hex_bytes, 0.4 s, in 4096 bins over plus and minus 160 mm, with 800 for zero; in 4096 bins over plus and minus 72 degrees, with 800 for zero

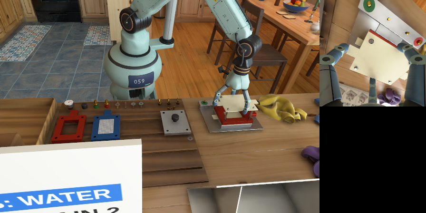R 330 567 743, 0 100 1, 99 -1 13, 125, tips 0 -70 147, 61 35 147, -61 35 147. Base. Camera 681, 3 63 77, 100 -5 0

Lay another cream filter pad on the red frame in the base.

7FE7FE92C8008008003AA800800800800800800800800800800800800
